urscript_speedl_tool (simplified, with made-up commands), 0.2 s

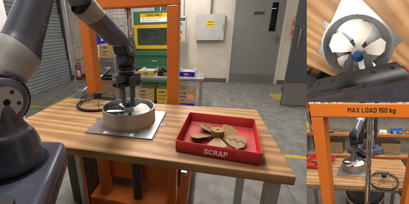R -111 281 821, 1 100 0, 78 0 62, 31. Base. Camera 373, -1 33 95, 100 2 0

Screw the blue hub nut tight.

speedl(in_tool([0.000, 0.000, 0.000, 0.00, 0.01, 0.02]), a=5)
rq_move(116)
set_base([0.000, 0.000, 0.00])
